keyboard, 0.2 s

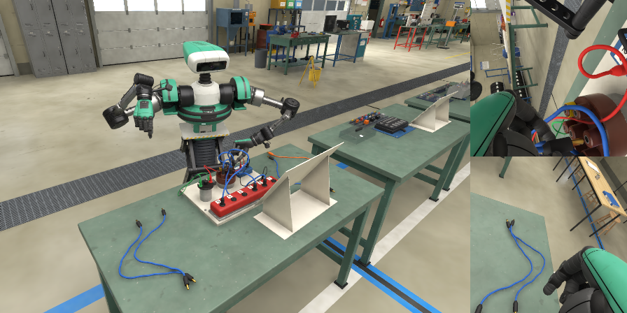R -334 527 1135, 2 100 -2, 16 -2 -99, 16, tips 15 25 124, 16 68 125, 6 44 74, -10 40 66, -21 39 60. L 24 759 1331, -43 64 -64, 81 -3 -58, 2, tips 14 -36 124, 15 -61 125, 7 -45 63, -10 -43 56, -22 -42 50. Base. Camera 917, 2 48 88, 100 -4 0

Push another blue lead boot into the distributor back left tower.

R> x1 L> f4 x2
